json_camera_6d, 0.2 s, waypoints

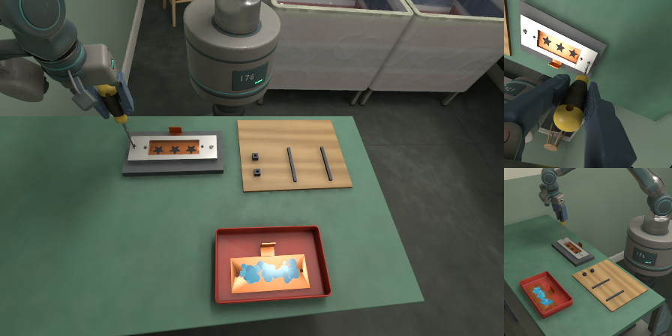R -297 -121 531, -9 31 95, -97 17 -15, 31. Base. Camera 604, 11 -52 -85
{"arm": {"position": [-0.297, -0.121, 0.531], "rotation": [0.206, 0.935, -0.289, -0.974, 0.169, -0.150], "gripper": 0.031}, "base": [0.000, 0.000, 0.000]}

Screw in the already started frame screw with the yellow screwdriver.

{"arm": {"position": [-0.298, -0.120, 0.533], "rotation": [0.207, 0.936, -0.286, -0.973, 0.167, -0.158], "gripper": 0.022}, "base": [0.000, 0.000, 0.000]}
